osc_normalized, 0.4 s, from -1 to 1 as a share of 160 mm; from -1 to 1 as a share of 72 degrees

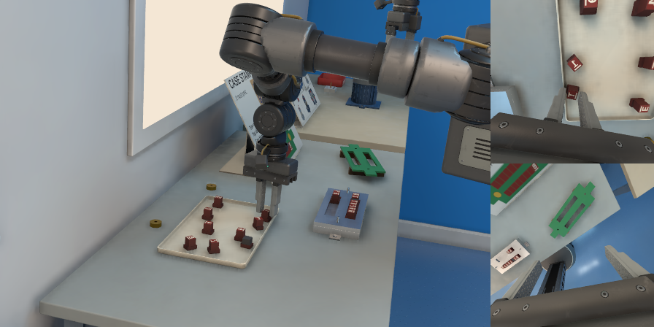R 466 -341 332, 0 0 -100, 0 -100 0, 110. L 494 192 32, -1 0 -100, 99 11 -1, 23. Camera -222 1287 561, 55 -77 -31, -80 -60 7

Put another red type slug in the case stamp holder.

[0.000, 0.000, 0.000, 0.000, 0.000, 0.000, -1.00, 0.000, -0.005, -0.016, -0.001, -0.004, 0.000, 0.82]
